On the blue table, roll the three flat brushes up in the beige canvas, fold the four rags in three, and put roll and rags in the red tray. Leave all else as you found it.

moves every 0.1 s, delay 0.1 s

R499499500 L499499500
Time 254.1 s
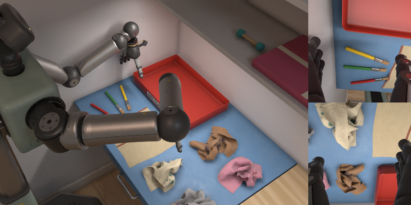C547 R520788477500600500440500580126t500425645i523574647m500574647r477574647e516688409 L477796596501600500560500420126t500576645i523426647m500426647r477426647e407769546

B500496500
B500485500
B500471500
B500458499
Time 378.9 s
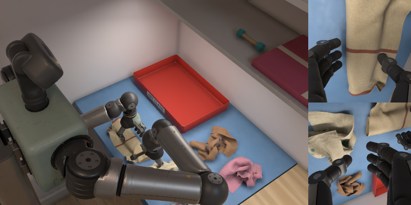C547 R505800463502593538447469579026t500477645i523520647m500521647r477521647e544720376 L478824506500600500416500446064t500542645i523460647m500460646r477460647e396791477

L499505500
L499505500
L499505499
L499505499
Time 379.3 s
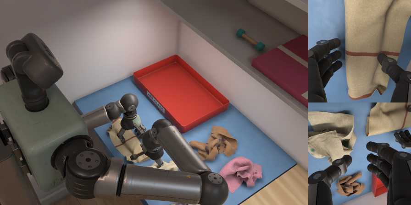C547 R505800463502593538447469579026t500477645i523520647m500521647r477521647e544720376 L478826506500600500416500446064t500542645i523460647m500460646r477460647e395791477

L499505500
L499504500
hold
hold
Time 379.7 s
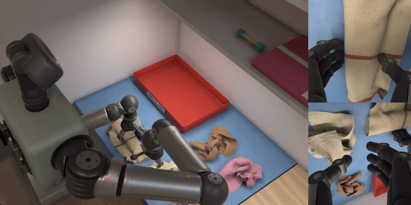C547 R504800463502593538447469579026t500477645i523520647m500521647r477521647e544720376 L478828506500600500416500446064t500542645i523460646m500460646r477460647e395791476

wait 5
Lt500499500
Lt500496500i500504500m500504500r500504500
Lt500495500i500505500m500505500r500505500
Lt500495500i500505500m500505500r500505500
Lt500495500i500505500m500505500r500505500
Lt500495500i500505500m500505500r500505500
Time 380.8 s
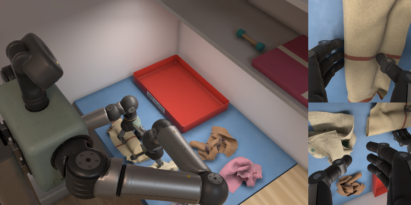C547 R505800463502593538447469579026t500477645i523520647m500521647r477521647e544720376 L478828506500600500416500446055t500538645i523463646m500465646r477464647e395791476

Lt500495500i500505500m500505500r500505500
Lt500495500i500505500m500505500r500505500
L499500500t500495500i500505500m500505500r500505500
Lt500495500i500505500m500505500r500505500
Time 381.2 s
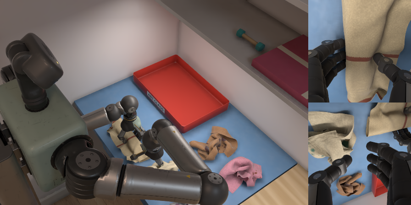C547 R505800463502593538447469579026t500477645i523520647m500521647r477521647e544720376 L478828506500600500416500446045t500533645i523468647m500470647r477470647e395791476

L499501500t500495500i500505500m500505500r500505500
Lt500495500i500505500m500505500r500505500
Lt500499500i500505500m500505500r500505500
L498500500i500505500m500506500r500506500
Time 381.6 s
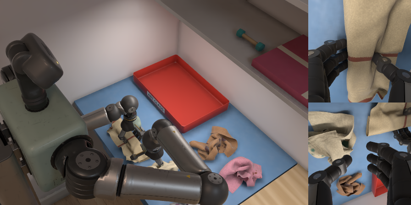C547 R504800463502593538447469579026t500477645i523520647m500521647r477521647e544720376 L478828506500600500416500446041t500531646i523471647m500473647r477473647e395791477

Li500506500
Lt500498499i500506499m500506499r500507499
Lt500498499i500507499m500507499r500507499
Lt500498499r500507499
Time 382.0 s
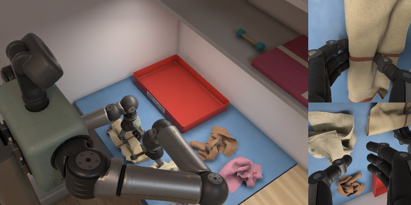C547 R505800463502593538447469579026t500477645i523520647m500521647r477521647e544720376 L478828506500600500416500446041t500534646i523474647m500476647r477476647e395791476

Lt500499499m500506499r500507499
L499501499t500499500i500506500m500506500
Lt500499500i500506500m500506500r500506500
Lt500499500i500506500m500506500r500506500
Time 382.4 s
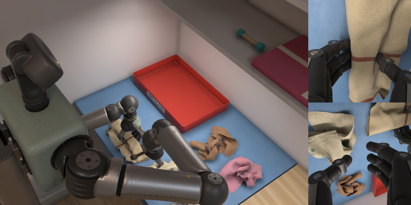C547 R504800463502593538447469579026t500477645i523520647m500521647r477521647e544720376 L478828506500600500416500446040t500538645i523478647m500480648r477480647e395791477

L498501500t500499499i500507499m500507499r500507499
L498500500t500499500i500508499m500508499r500508499
Lt500500499m500508499r500508499
L499501500i500507499m500507499r500507499
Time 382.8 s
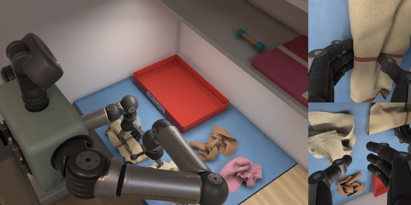C547 R505800463502593538447469579026t500477645i523520647m500521647r477521647e544720376 L478828506500600500416500446040t500542645i523482648m500484648r477485648e395791477

Lt500499500i500507499m500508499r500508499
Lt500499500i500507499m500508499r500508499
L498500499t500499500i500507499r500508499
Lt500499500i500508499m500508499r500508499
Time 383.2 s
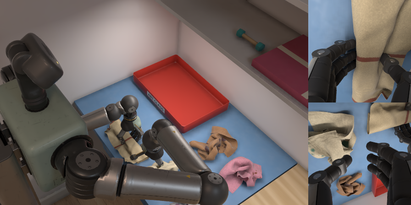C547 R505800463502593538447469579026t500477645i523520647m500521647r477521647e544720376 L478828506500600500416500446040t500547645i523487648m500489648r477489648e395791477

Lt500499500i500508499m500508499r500508499
L499501500t500499501i500508499m500508499r500509499
Lt500498500i500508498m500509498r500509498
Lt500497500i500509498
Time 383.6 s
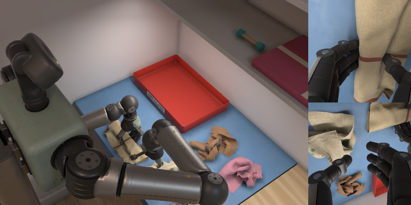C547 R505800463502593538447469579026t500477645i523520647m500521647r477521647e544720376 L478828506500600500416500446040t500552645i523492648m500494648r477494648e395791477

L498500500t500496500i500504498m500504498r500505498
Lt500491501i500504498m500505498r500505498
L499500500t500487500i500505497m500506497r500507497
Lt500486500i500506497m500507497
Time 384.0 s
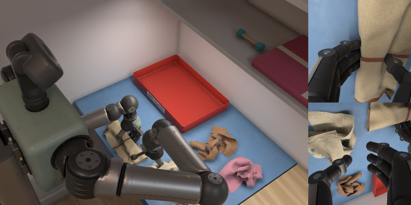C547 R505800463502593538447469579026t500477645i523520647m500521647r477521647e544720376 L478828506500600500416500446040t500553645i523493647m500495648r477495648e395791477

L499501500
Lr500507497
L499500500
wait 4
L499501499501500498500t500485500i500507497m500508496r500508496
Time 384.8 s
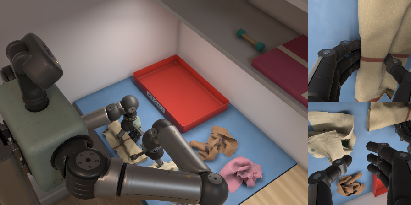C547 R505800463502593538447469579026t500477645i523520647m500521647r477521647e544720376 L478828506500600500416499446039t500552644i523494647m500496648r477496648e395791477

L499501499502500497500t500484500
L498500500502500497500
L499501500502500497500
L499501500502500496500
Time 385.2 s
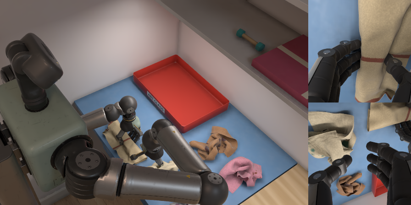C547 R504800463502593538447469579026t500477645i523520647m500521647r477521647e544720376 L478828505503600502416503446038t500552644i523494647m500496647r477496647e393791477

L499502500502500496500
L499502500
hold
hold
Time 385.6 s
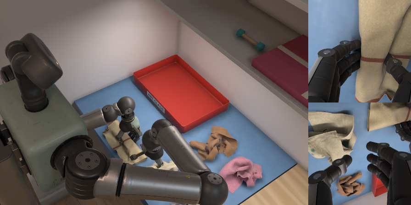C547 R504800463502593538447469579026t500477645i523520647m500521647r477521647e544720376 L478827505505600503416506446038t500552644i523493647m500496647r477496647e391791477

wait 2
L499501500
L499499501
L500496501
L500494501
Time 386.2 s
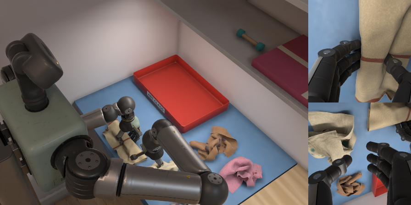C547 R505800463502593538447469579026t500477645i523520647m500521647r477521647e544720376 L478827506505600503416506446038t500552644i523494647m500496647r477496647e391792477

L500492500501500498500
L500492500502500497500m500507497
L500492501502500497500i500507497
L501492502502500497500
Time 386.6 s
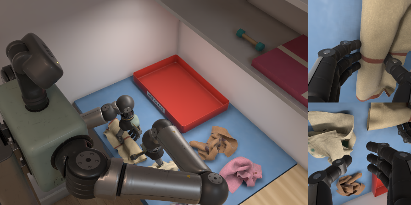C547 R504800463502593538447469579026t500477645i523520647m500521647r477521647e544720376 L478824506509599506416510447037t500551645i523494647m500496647r477497647e390792477

L502492502502500497500
L502493502501500498500
L502494502501500498500
L502496501
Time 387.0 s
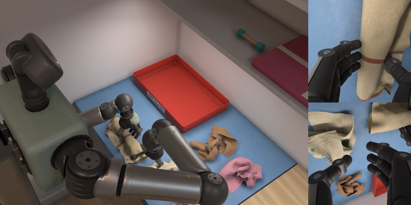C547 R505800463502593538447469579026t500477645i523520647m500521647r477521647e544720376 L480821507512599508417514447037t500551645i523494647m500496647r477497647e390791478

L500498501
hold
hold
hold
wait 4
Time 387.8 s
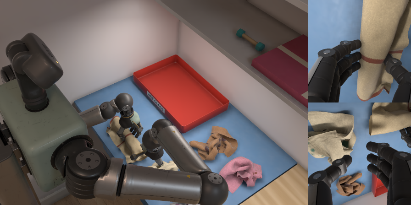C547 R505800463502593538447469579026t500477645i523520647m500521647r477521647e544720376 L480821507512599508417515447037t500551645i523494647m500496647r477497647e390791479

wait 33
L499494503501497498500
L499488507502494497500
L498483511503490496500
L497481515504487496500
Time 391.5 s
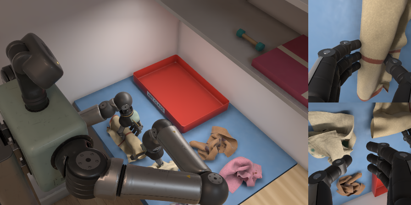C547 R505800463502593538447469579026t500477645i523520647m500521647r477521647e544720376 L480818509515598511421518442037t500551645i523494647m500496647r477497647e389791482

L496483516504486495500
L495487517504486495500t500489499i500505498m500505498r500505498
L494492517504485496500t500492499i500506499m500504499
L494495514503487498500t500499500i500498502m500497502r500497502
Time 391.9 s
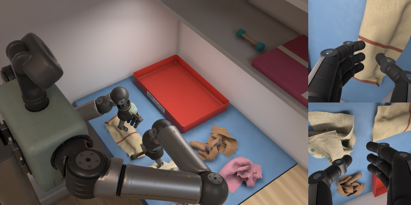C547 R504800463502593538447469579026t500477645i523520647m500521647r477521647e544720376 L478811517518596520436527428015t500536644i523501644m500503644r477504644e385790490

Lt500498501i500496503m500493503r500493503
Lt500497501i500494502m500492502r500492502
Li500496501
Lt500496500
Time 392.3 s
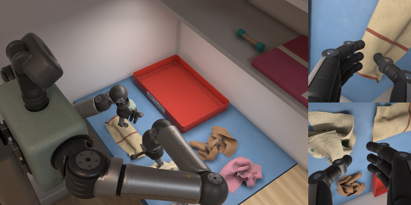C547 R504800463502593538447469579026t500477645i523520647m500521647r477521647e544720376 L477810519517596523443529423018t500533645i523498646m500498646r477498646e385789493

L498499501500499500500t500495500
L495499506501496500500t500495500
L492498512502493500500t500495500
L488498519504488499500t500495500
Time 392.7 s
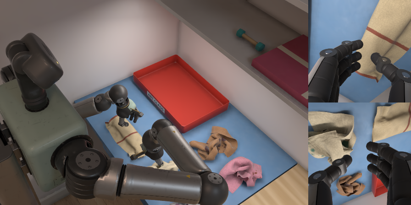C547 R504800463502593538447469579026t500477645i523520647m500521647r477521647e544720376 L476810521516596525446529421014t500528645i523496647m500496646r477496646e383789495

L484498523505485499500t500495500
L483498525505484500500t500495500
L483498525504484500500t500495500
L483498525504484500500t500495500
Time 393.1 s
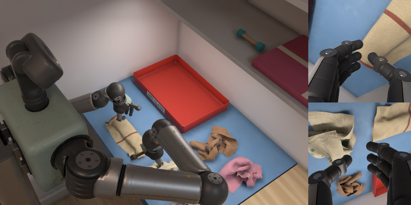C547 R504800463502593538447469579026t500477645i523520647m500521647r477521647e544720376 L469810531510594534464535413009t500523645i523496647m500496646r477496646e378785504

L483498525505484500500t500495500
L484498525505484500500t500495500
L484498525505484499500t500495500
L483498525505484499500t500495500
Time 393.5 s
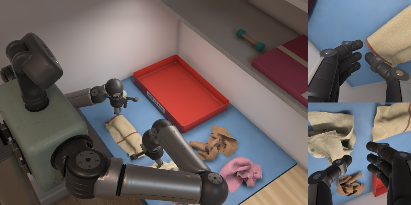C547 R504800463502593538447469579026t500477645i523520647m500521647r477521647e544720375 L462809543500591541486541410003t500517645i523496647m500496646r477496646e375781512

L483498525505484500500t500495500
L484498525505484500500t500495500
L484498525505484500500t500495500
L484498525504484500500t500495500
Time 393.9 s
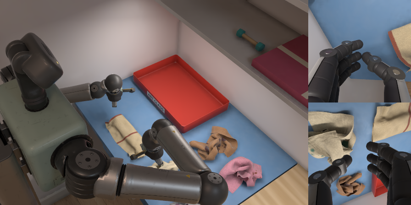C547 R504800463502593538447469579026t500477645i523520647m500521647r477521647e544720375 L455809554490588547508547412000t500512645i523496647m500496646r477496646e373777519

L483498525504484500500t500495500
L483497525505484500500t500498499i500501499m500502499
L484497526505484499500t500497498m500503499r500502500
L484498525505484499500t500497498
